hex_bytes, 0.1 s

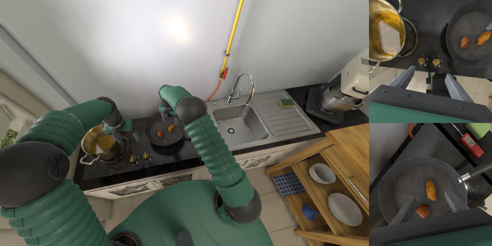R -90 741 501, 0 100 0, 92 0 -38, 75. L -287 635 316, 0 100 0, 100 0 10, 82. Base. Camera 1611, 0 83 55, 100 0 0

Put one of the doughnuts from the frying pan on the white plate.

7E380785F800800800790800800800800800800412800800800
